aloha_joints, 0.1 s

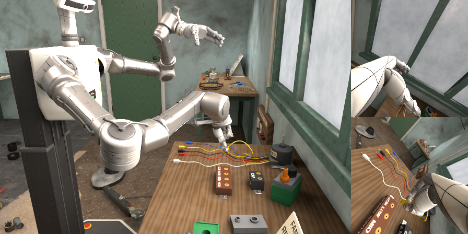R joints 48 51 -45 107 76 -59 -35, 665 -159 125, 28 -1 -96, 10 99 2, 0, tips 17 38 134, 17 61 135, 7 49 68, -11 46 60. L joints 60 46 -22 134 41 -92 119, 625 103 513, 41 -77 -49, -89 -46 -3, 104, tips 9 10 133, 25 -112 135, 7 -113 135, -11 -113 131. Torso joints 729. Base. Camera 508 -1086 547, -3 95 -30, 100 3 -2
[1.055, 0.795, -0.385, 2.335, 0.721, -1.607, 2.085, 1.00, 0.009, 0.010, 0.133, 0.025, -0.112, 0.135, 0.007, -0.113, 0.135, -0.011, -0.113, 0.131, 0.830, 0.893, -0.786, 1.870, 1.335, -1.034, -0.608, 0.00, 0.017, 0.038, 0.134, 0.017, 0.061, 0.135, 0.007, 0.049, 0.068, -0.011, 0.046, 0.060, 0.729, 0.000, 0.000, 0.000]

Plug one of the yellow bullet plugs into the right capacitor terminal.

[1.056, 0.795, -0.386, 2.335, 0.720, -1.607, 2.085, 1.00, 0.009, 0.010, 0.133, 0.025, -0.112, 0.135, 0.007, -0.113, 0.135, -0.011, -0.113, 0.131, 0.777, 0.918, -0.767, 1.876, 1.222, -0.927, -0.678, 0.00, 0.020, 0.069, 0.121, 0.023, 0.033, 0.120, 0.007, 0.048, 0.068, -0.011, 0.045, 0.061, 0.729, 0.000, 0.000, 0.000]
